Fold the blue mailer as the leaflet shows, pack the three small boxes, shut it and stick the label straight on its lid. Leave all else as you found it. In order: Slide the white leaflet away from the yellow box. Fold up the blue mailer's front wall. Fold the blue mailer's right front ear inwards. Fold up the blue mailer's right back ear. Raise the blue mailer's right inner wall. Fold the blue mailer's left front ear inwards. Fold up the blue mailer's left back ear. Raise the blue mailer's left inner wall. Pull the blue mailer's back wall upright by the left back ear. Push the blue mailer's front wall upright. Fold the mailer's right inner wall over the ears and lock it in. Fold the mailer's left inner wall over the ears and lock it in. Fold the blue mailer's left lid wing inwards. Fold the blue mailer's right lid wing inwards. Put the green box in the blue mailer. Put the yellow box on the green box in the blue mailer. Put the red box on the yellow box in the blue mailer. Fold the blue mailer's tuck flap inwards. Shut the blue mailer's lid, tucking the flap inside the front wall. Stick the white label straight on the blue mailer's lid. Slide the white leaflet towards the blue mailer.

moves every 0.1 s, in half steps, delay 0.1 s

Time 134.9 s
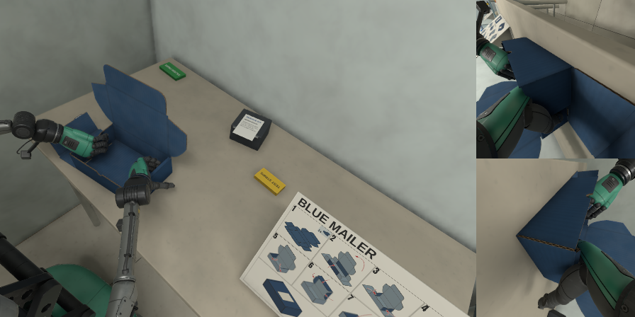C550 R460683378552564557421510560050t516491623i523556627m504556626r487556622l472557609e467637255 L411684407537555575421476557000t516461624i521447626m505451624r488455620l473451610e301638350

Rm501489495r501498499
R516506501500500500500m501489495r501498499
R518510500502498502500t501501500m500489494r500498499
R519516498502496502500
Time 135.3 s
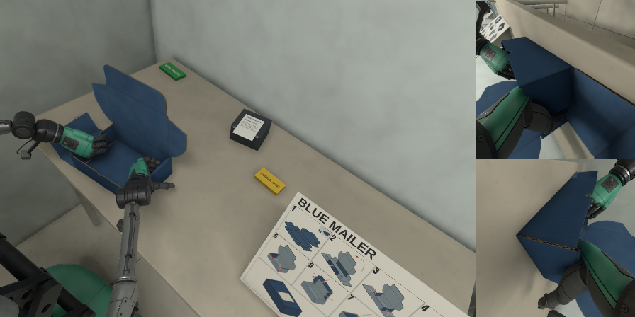C550 R460683378550564559420508559048t516492624i523554626m505554625r488554621l472557609e468637255 L411684407537555575421476556000t516461624i521447626m505451624r488455621l473451610e301638350

R519522496m499501500r499501501
R519528496m499502501r498502501
R519534496498502500500m500503502r498502501
R519536498m500501502r499501500
